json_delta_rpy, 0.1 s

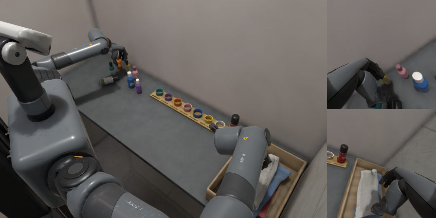R 567 -259 207, -1 -2 -100, 99 -11 -1, 58, tips 17 9 124, 27 84 125, 6 84 125, -16 84 121. L 429 624 127, -1 1 -100, -90 -44 1, 42, tips 17 -18 124, 26 -76 125, 6 -77 125, -15 -76 121. Base. Camera 150 -534 933, 29 63 -72, 89 -46 -4

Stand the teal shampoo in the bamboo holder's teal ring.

{"left": {"position": {"x": -2.7, "y": 4.1, "z": 3.4}, "middle": {"middle_x": 0.0, "middle_y": 1.0, "middle_z": 0.0}}}
